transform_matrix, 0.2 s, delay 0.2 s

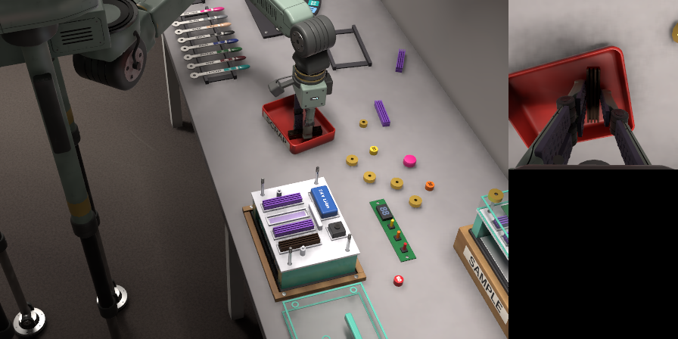R 612 -96 29, 0 0 -100, -8 -100 0, 19. Base. Camera 164 -1179 1135, 20 65 -73, 96 -29 0
matrix: 0.997 -0.076 -0.001 0.612 -0.076 -0.997 0.005 -0.096 -0.001 -0.005 -1.000 0.029; gripper: 0.019
base: 0.000 0.000 0.000

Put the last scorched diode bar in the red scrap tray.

matrix: 0.997 -0.076 0.000 0.612 -0.076 -0.997 0.005 -0.096 0.000 -0.005 -1.000 0.032; gripper: 0.030
